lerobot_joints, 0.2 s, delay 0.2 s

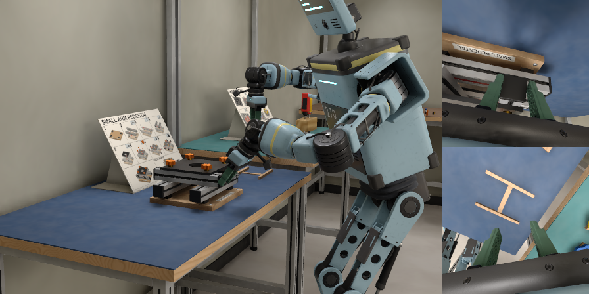R joints 128 96 -106 133 -89 95 30, 300 -425 209, -1 -1 -100, 12 -99 0, 48. L joints 74 38 -72 111 43 -67 36, 518 96 95, 47 -32 -82, 56 83 0, 39. Torso joints 465. Base. Camera 823 1861 525, -16 -97 -17, -99 16 1
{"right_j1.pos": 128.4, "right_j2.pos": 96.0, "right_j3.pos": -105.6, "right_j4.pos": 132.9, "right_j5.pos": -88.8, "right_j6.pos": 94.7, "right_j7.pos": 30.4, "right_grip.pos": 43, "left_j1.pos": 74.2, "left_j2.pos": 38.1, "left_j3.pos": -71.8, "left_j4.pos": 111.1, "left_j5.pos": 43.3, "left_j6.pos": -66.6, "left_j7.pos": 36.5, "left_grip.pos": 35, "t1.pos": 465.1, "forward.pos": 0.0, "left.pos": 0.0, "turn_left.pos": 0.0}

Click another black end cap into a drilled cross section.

{"right_j1.pos": 128.3, "right_j2.pos": 95.7, "right_j3.pos": -105.7, "right_j4.pos": 132.4, "right_j5.pos": -88.9, "right_j6.pos": 94.4, "right_j7.pos": 30.1, "right_grip.pos": 43, "left_j1.pos": 74.9, "left_j2.pos": 36.1, "left_j3.pos": -72.4, "left_j4.pos": 107.8, "left_j5.pos": 43.7, "left_j6.pos": -65.8, "left_j7.pos": 35.7, "left_grip.pos": 26, "t1.pos": 465.1, "forward.pos": 0.0, "left.pos": 0.0, "turn_left.pos": 0.0}
